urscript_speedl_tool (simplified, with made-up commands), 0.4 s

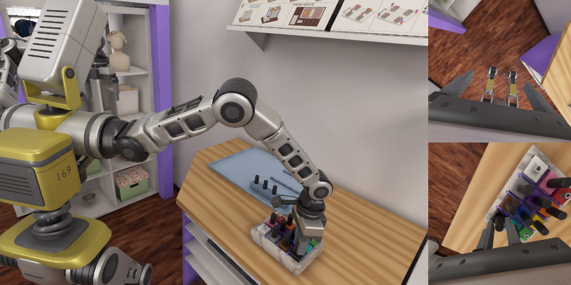R 269 551 505, 0 100 0, 4 0 100, 24. L -439 294 1000, 0 100 0, 98 0 -20, 110. Base. Camera 628, 2 43 90, 100 -5 0

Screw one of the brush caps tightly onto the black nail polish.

right: speedl(in_tool([-0.001, -0.001, 0.000, -0.01, 0.00, -1.75]), a=5)
right: rq_move(199)
left: speedl(in_tool([0.000, 0.000, 0.000, 0.00, 0.00, 0.00]), a=5)
left: rq_move(0)
set_base([0.000, 0.000, 0.000])
